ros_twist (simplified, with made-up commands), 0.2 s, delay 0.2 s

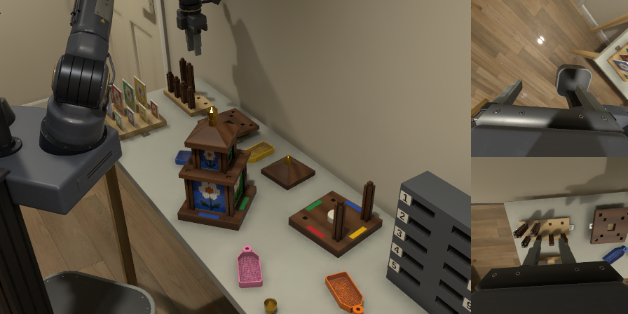R 607 -234 188, -1 0 -100, -60 -80 1, 36. L 401 383 334, 0 0 -100, 0 -100 0, 110. Base. Camera -901 -953 885, 77 30 -56, 34 -94 -4

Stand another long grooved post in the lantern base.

right_twist: {linear: {x: 0.014, y: 0.018, z: -0.080}, angular: {x: 0.00, y: 0.00, z: 0.00}}
right_gripper: {position: 0.036}
left_twist: {linear: {x: 0.000, y: 0.000, z: 0.000}, angular: {x: 0.00, y: 0.00, z: 0.00}}
left_gripper: {position: 0.110}
cmd_vel: {linear: {x: 0.000, y: 0.000}, angular: {z: 0.00}}
